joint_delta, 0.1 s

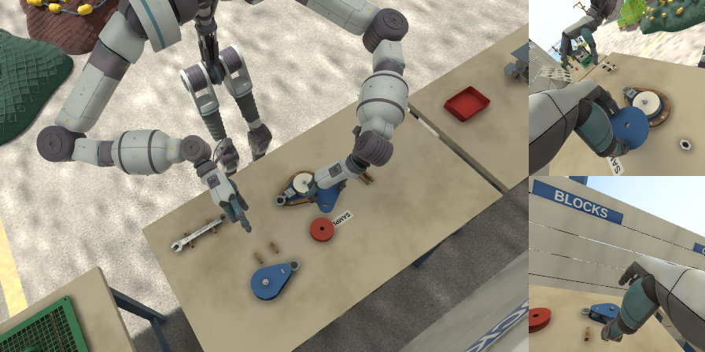R joints 32 63 -41 131 -12 -60 96, 641 -260 175, 62 17 -77, 77 -31 55, 68, tips 21 -2 153, 21 118 155, 9 55 93. L joints 81 33 -77 84 104 -69 -64, 684 21 91, 1 -1 -100, 29 96 0, 66, tips 21 -15 154, 30 -99 155, 6 -103 154. Torso joints 540. Base. Camera 1106 -381 1227, -45 20 -87, 54 84 -9

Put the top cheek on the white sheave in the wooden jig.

R499501501501500501501501t500499500i500501500m500500500 L511447489471526419394485t502467494i500522496m500511498 B500500500
